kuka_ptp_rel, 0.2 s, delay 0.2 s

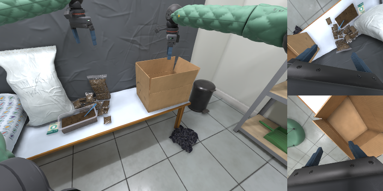R joints 109 6 -99 65 -70 91 -45, 885 149 454, 0 0 -100, 97 23 0, 84. L joints 144 69 -128 94 108 -101 21, 698 602 533, 0 0 -100, 0 100 0, 110. Torso joints 340. Camera 142 36 693, 74 28 -61, 36 -93 0

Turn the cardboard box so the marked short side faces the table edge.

R: PTP_REL {A1 -0.24, A2 -4.25, A3 -1.22, A4 -3.91, A5 1.04, A6 -1.01, A7 14.68}
R: GRIP(74.7)
L: PTP_REL {A1 -0.02, A2 -0.07, A3 0.01, A4 0.01, A5 0.02, A6 0.01, A7 0.04}
